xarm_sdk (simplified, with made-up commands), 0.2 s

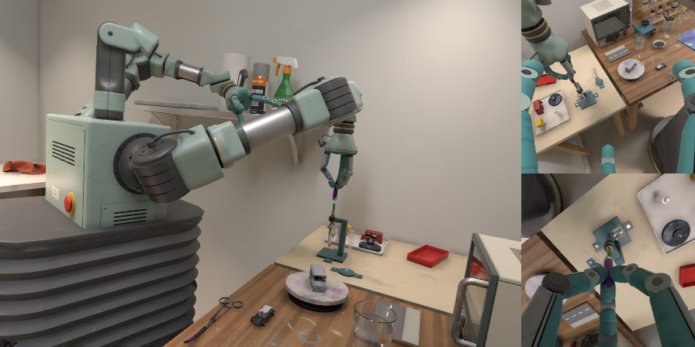R 587 -264 223, 0 0 -100, 69 -72 0, 4, tips 0 -9 145, 9 5 146, -10 5 146. L 452 -41 393, -5 -87 -49, -95 -11 29, 142, tips 0 82 147, 71 -41 147, -71 -41 147. Base. Camera -286 -778 370, 72 68 -14, 69 -71 9
right.set_servo_cartesian([587.4, -264.3, 222.5, -179.8, 0.1, 44.0])
right.set_gripper_position(27)
right.move_thumb(0.0, -9.4, 145.5)
right.move_index(9.0, 5.4, 145.5)
right.move_middle(-9.5, 5.2, 145.9)
left.set_servo_cartesian([452.4, -41.0, 392.6, 149.6, -55.4, -57.6])
left.set_gripper_position(850)
left.move_thumb(0.0, 82.0, 146.6)
left.move_index(71.1, -41.0, 146.5)
left.move_middle(-71.1, -41.0, 146.5)
base.move(0.0, 0.0, 0.0)

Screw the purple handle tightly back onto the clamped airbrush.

right.set_servo_cartesian([589.7, -264.9, 221.2, -180.0, -0.3, 43.9])
right.set_gripper_position(50)
right.move_thumb(0.0, 7.7, 134.8)
right.move_index(-12.9, -7.3, 129.2)
right.move_middle(12.5, -7.7, 130.0)
left.set_servo_cartesian([452.2, -41.1, 392.7, 149.6, -55.4, -57.6])
base.move(0.0, -0.1, 0.0)
